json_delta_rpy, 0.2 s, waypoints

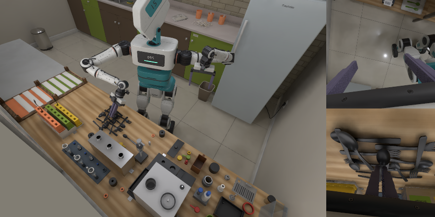R 471 -221 44, 49 -29 -82, 51 86 0, 7. L 199 380 264, 0 0 -100, 0 -100 0, 128. Base. Camera 1148 314 1016, -65 -13 -75, -24 97 4

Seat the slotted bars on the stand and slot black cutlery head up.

{"right": {"position": {"x": 5.2, "y": -18.0, "z": 25.5}, "rotation": {"roll": 2.4, "pitch": 3.5, "yaw": -7.4}, "grip": 0.00}, "left": {"position": {"x": 0.1, "y": 0.0, "z": 0.0}}, "base": {"forward": 0.3, "left": 0.1, "turn_left": 0.0}}
